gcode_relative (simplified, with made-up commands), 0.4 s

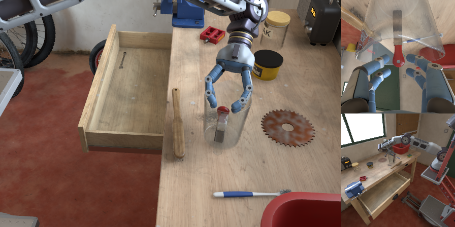R 853 97 310, -21 -78 -59, 97 -26 0, 36, tips 18 -26 147, 18 26 147, -18 26 147, -18 -26 146. Camera 739 -575 890, -2 73 -68, 100 5 3

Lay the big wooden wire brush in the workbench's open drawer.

G91 G1 X-8.6 Y1.3 Z46.8 A5.1 B-1.6 C1.5 S50.4
M100 (thumb) 0.0 -7.7 -0.4
M100 (index) 0.0 6.9 0.0
M100 (middle) 0.0 6.8 0.1
M100 (ring) 0.0 -6.8 0.1
